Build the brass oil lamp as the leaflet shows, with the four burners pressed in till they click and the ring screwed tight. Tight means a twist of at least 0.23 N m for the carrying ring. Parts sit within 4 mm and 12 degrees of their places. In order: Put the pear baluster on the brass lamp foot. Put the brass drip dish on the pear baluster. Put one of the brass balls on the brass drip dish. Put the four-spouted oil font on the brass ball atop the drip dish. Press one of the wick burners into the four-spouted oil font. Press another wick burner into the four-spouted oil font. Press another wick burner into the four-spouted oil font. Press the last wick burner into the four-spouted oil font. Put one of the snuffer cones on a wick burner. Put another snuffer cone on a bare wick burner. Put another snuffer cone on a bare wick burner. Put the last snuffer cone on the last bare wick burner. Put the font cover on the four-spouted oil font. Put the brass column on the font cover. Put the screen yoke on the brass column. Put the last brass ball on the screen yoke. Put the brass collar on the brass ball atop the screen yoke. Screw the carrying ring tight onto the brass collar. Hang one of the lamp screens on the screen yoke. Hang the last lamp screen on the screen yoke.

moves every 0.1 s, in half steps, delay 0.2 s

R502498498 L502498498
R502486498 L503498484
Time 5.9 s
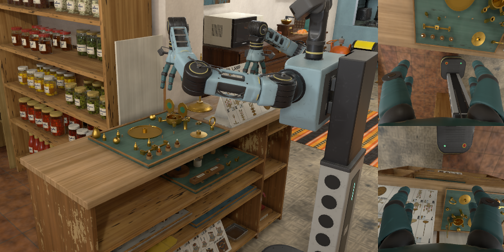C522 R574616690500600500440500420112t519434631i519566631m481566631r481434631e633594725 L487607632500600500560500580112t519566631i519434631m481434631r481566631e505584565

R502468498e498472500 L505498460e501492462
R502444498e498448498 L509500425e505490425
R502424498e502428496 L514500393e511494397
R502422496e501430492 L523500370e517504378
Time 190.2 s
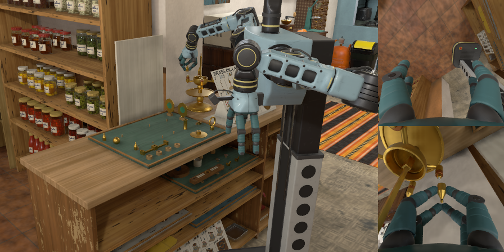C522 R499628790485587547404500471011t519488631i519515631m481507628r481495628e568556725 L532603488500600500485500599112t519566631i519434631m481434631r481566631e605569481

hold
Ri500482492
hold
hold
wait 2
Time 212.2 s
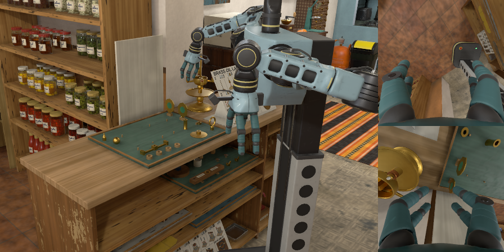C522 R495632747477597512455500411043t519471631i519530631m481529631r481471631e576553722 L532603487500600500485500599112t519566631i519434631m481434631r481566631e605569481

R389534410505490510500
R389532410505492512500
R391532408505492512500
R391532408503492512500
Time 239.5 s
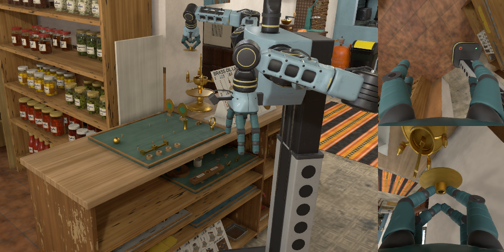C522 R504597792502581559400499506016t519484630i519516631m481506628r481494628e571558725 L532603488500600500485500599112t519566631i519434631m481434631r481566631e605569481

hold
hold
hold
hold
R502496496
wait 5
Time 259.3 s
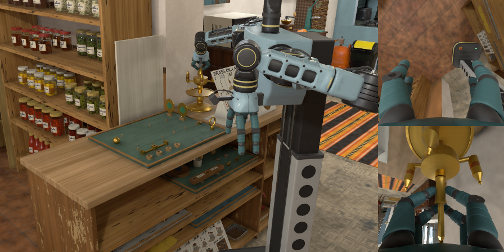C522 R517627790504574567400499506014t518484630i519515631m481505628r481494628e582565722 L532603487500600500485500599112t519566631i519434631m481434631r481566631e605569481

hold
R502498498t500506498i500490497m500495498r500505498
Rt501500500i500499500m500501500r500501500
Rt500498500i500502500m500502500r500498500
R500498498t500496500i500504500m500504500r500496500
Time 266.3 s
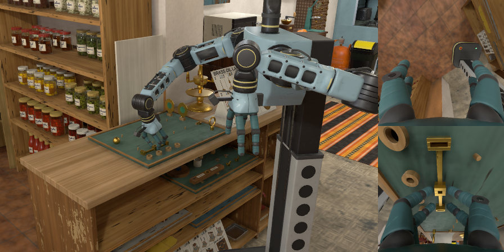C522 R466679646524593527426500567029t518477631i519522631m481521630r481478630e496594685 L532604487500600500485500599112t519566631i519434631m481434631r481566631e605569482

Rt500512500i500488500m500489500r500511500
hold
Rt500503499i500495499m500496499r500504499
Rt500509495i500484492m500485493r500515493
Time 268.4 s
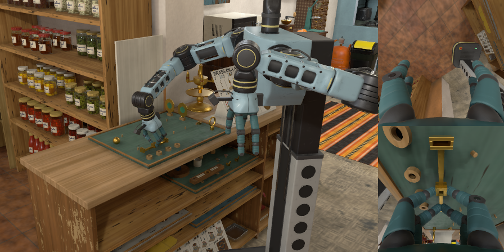C522 R466675646524593527426500567013t518486629i519515630m481505626r481495626e496591687 L532604487500600500485500599112t519566631i519434631m481434631r481566631e605569482

R502466500
R502478502
R500486502
hold
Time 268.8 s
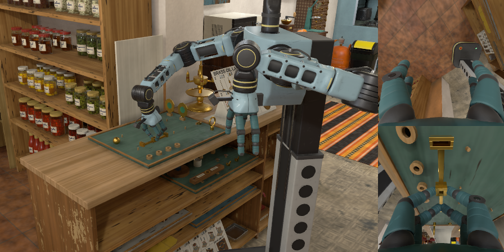C522 R466669646524593527426500567013t518486629i519515630m481505626r481495626e496589688 L532604487500600500485500599112t519566631i519434631m481434631r481566631e605569482

hold
hold
R509478511
R516458523
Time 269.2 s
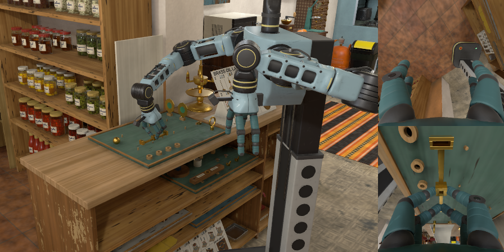C522 R465667646524593527426500567013t518486629i519515630m481505626r481495626e496588688 L532604487500600500485500599112t519566631i519434631m481434631r481566631e605569482

R530436552
R544428579t500525487i500460472
R555428600
R562434614500500500500
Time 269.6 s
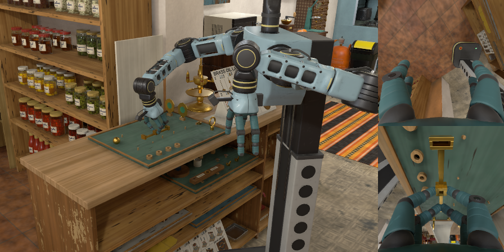C522 R468661651523594527426500567013t518486629i519515630m481505626r481495626e498586693 L532604487500600500485500599112t519566631i519434631m481434631r481566631e605569482

R565440620
R565444624
R563448626502500500500
R561450626
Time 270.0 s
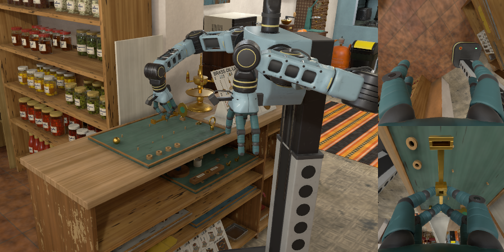C522 R479650671522594526426499567013t518486629i519515630m481505626r481495626e514578713 L532604487500600500485500599112t519566631i519434631m481434631r481566631e605569482

R561450628
R561450628
R560448628
R559446626e629476531
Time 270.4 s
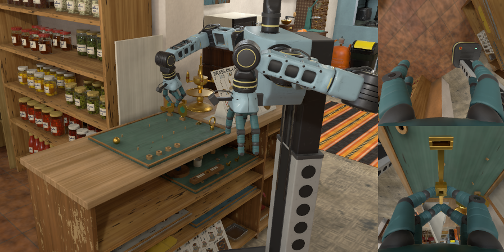C522 R488642691522594527425498567013t518486629i519515630m481505626r481495626e533572724 L532604487500600500485500599112t519566631i519434631m481434631r481566631e605569481

R557444626502500500500e626482519
R557442626e623486509
R555440624e612488500
R555440624e604494494
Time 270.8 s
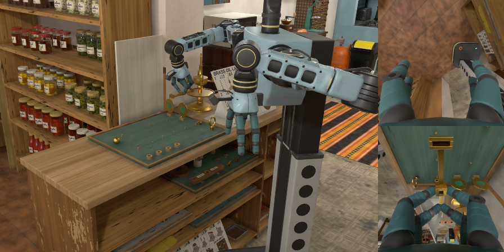C522 R497633711521594527425498567013t518486629i519515630m481505626r481495626e554569727 L532604487500600500485500599112t519566631i519434631m481434631r481566631e605569481

R555438624
R553438624500498500500
R553436624e569474483
R553436624e557470484 Le500500500
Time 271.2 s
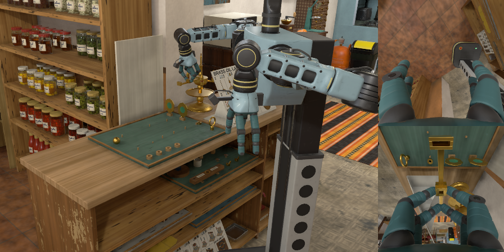C522 R505625728521594527425498567013t518486629i519515630m481505626r481495626e566568727 L532603487500600500485500599112t519566631i519434631m481434631r481566631e605569481

R551434627502500500500e547456483
R549434625 Le502492502
R549434627
R547434627
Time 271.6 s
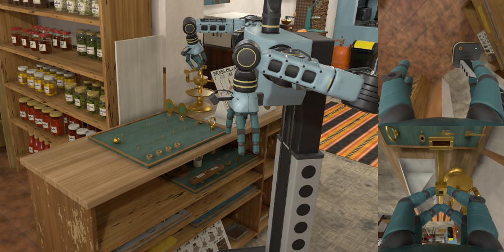C522 R513615748521594526425499566013t518486629i519515630m481505626r481495626e576564724 L532603487500600500485500599112t519566631i519434631m481434631r481566631e605569481

R545438627
R541442627502500502500
R535450622
R526458612
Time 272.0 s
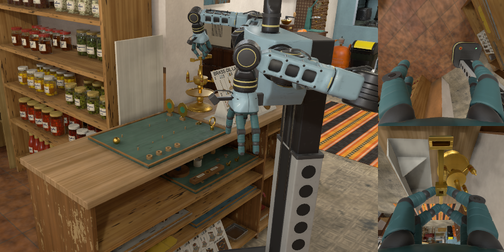C522 R520605768521594526425499566013t518486629i519515630m481505626r481495626e578560723 L532603487500600500485500599112t519566631i519434631m481434631r481566631e605568481

R513474589504498500500t500525488i500460471
R501488564
R497498536
hold
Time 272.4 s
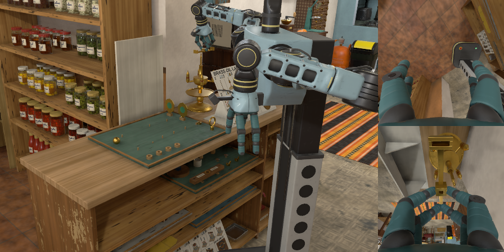C522 R524599786520594526425498566013t518486630i519515630m481505626r481495626e572559725 L532603488500600500485500599112t519566631i519434631m481434631r481566631e605568481

hold
hold
hold
hold
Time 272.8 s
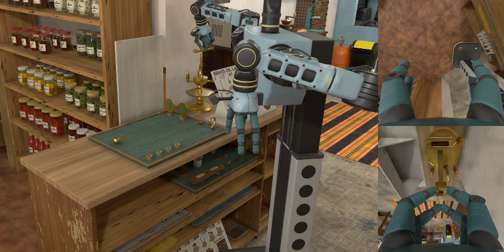C522 R523599789520594527425497566013t518486630i519515630m481505626r481495626e570559725 L532603488500600500485500599112t519566631i519434631m481434631r481566631e605568481

hold
hold
R500496496
hold
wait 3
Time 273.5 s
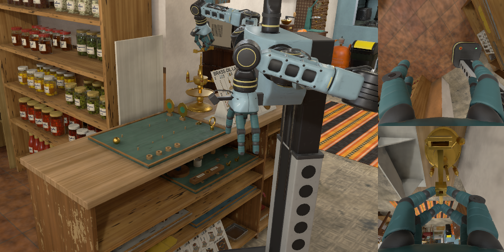C522 R523599788520594527425497566013t518486630i519515630m481505626r481495626e570559725 L532603488500600500485500599112t519566631i519434631m481434631r481566631e605568481

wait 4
R492500505498502500500
R487502509
R481504513496502498500
R483504511
R488506507
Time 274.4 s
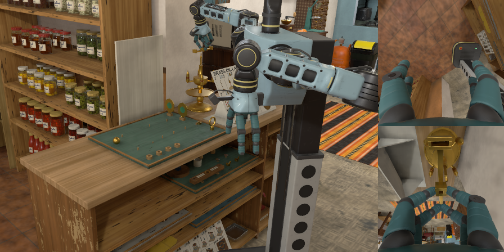C522 R522599789521594526425498566013t518486630i519515630m481505626r481495626e568559725 L532603487500600500485500599112t519566631i519434631m481434631r481566631e605568481

R494506502
R500506498
R502506498
R502508498
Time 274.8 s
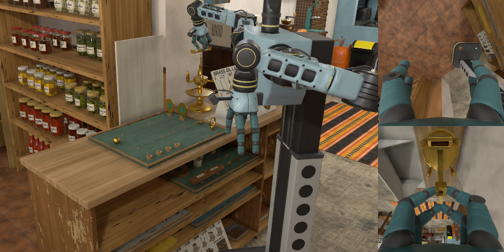C522 R520601791522594525425499567013t518486630i519515630m481505626r481495626e564560726 L532603488500600500485500599112t519566631i519434631m481434631r481566631e605568481

R502510498
R500512498
R500512498
hold
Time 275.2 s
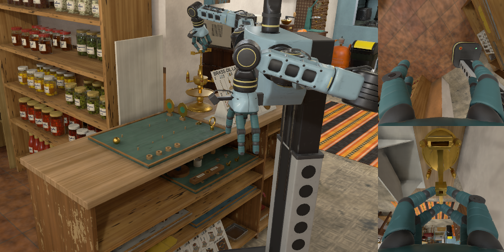C522 R520603791522594525425499567013t518486630i519515630m481505626r481495626e565560726 L532603488500600500485500599112t519566631i519434631m481434631r481566631e605568481

hold
hold
hold
R502510498
R502524498
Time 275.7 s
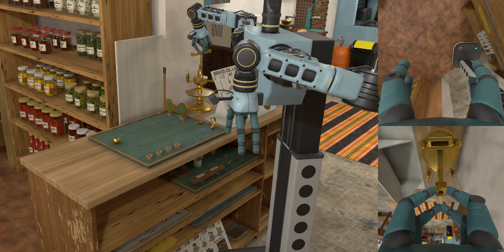C522 R520604791521594525425499567013t518486630i519515630m481505626r481495626e565560726 L532603488500600500485500599112t519566631i519434631m481434631r481566631e605568481

R502542498
R502552498
R502556498
R502554496e504518502
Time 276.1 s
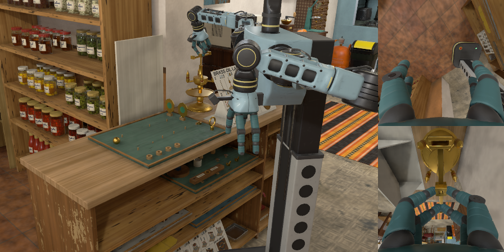C522 R520610791522594526425499567013t518486630i519515630m481505626r481495626e565561726 L532603488500600500485500599112t519566631i519434631m481434631r481566631e605568481

R500542496e500514502
R500530496
R500516496
hold
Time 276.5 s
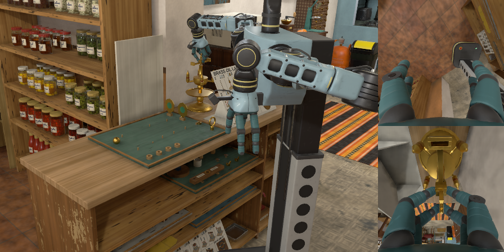C522 R520617791522594525425499567013t518486630i519515630m481505626r481495626e566563726 L532603488500600500485500599112t519566631i519434631m481434631r481566631e605568481

hold
Rt501525487i499460470
R502498498
hold
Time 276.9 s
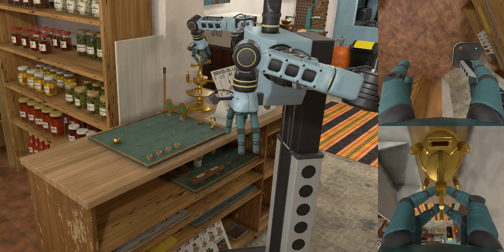C522 R520619791522594525425499567013t518486630i519515630m481505626r481495626e565563726 L532603488500600500485500599112t519566631i519434631m481434631r481566631e605569481

Rt500513494i499477488m500485491r500515491
R500496496t499500500i500501500m500501500r500501500
Rt499498500i500502500m500502500r500498500
Rt500496500i500504500m500503500r500496500
Rt500490500i500510500m500513502r500487502
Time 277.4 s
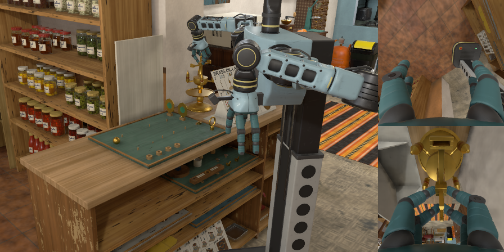C522 R520619791522594525425499567015t519485630i519516630m481506627r481494627e565563726 L532603488500600500485500599112t519566631i519434631m481434631r481566631e605569481

Rt500480500i500520500m500524503r500476503
Rt500484500i500516500m500523503r500477503
R502498500t500491500m500517502r500483502
Ri500503500m500509501r500491501
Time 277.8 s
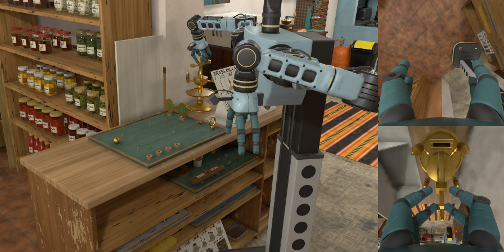C522 R520619791521594525425499567044t518469630i519530631m481523630r481478629e565563726 L532603487500600500485500599112t519566631i519434631m481434631r481566631e605569481

R502494498t500499501r500495501
R498484496m500503500
R493470490
R489450485
